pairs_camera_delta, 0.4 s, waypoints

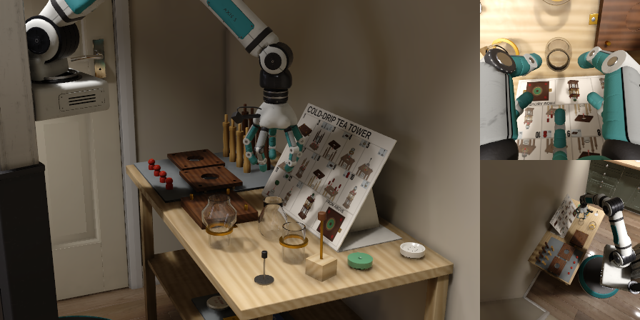R 85 1 1638, 0 95 31, 56 -26 79, 84, tips 0 -50 147, 48 -16 147, 30 41 146, -29 40 147, -48 -15 147. Base. Camera 715, 0 -95 -31

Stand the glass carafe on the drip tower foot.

position x=+1 y=+60 z=+17 rotation rx=+0.0 ry=+3.5 rz=+1.3 grip=-1 thumb thumb_x=+0 thumb_y=+0 thumb_z=+0 index index_x=-1 index_y=+0 index_z=+0 middle middle_x=-1 middle_y=-1 middle_z=+0 ring ring_x=+0 ring_y=+0 ring_z=+0 little little_x=+1 little_y=+0 little_z=+0 | base forward=+0 left=+0 turn_left=+0.0
